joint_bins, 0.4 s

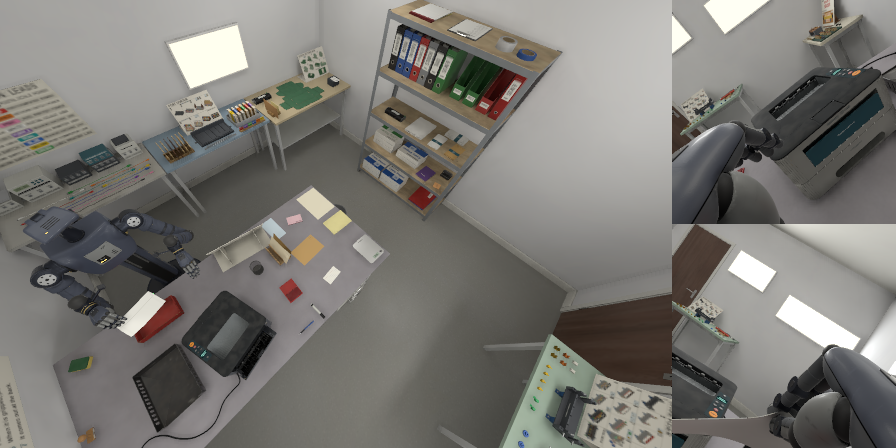R joints 26 6 -10 138 8 -81 11, 538 -132 387, 68 19 -71, 71 11 70, 0, tips 12 38 125, 21 48 125, 3 49 126, -13 47 122, -28 49 110. L joints 21 23 0 132 30 -91 15, 519 223 282, 32 -15 -93, -93 13 -34, 96, tips 15 12 123, 21 -106 124, 4 -106 125, -13 -107 121, -28 -103 103. Torso joints 711. Base. Camera 1457 365 1700, -26 43 -86, 80 60 6

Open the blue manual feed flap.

128 128 129 128 129 128 128 0 128 128 128 128 128 128 128 128 128 128 128 128 128 128 128 128 128 127 127 127 128 128 255 128 128 128 128 128 128 128 128 128 128 128 128 128 128 128 128 136 128 135
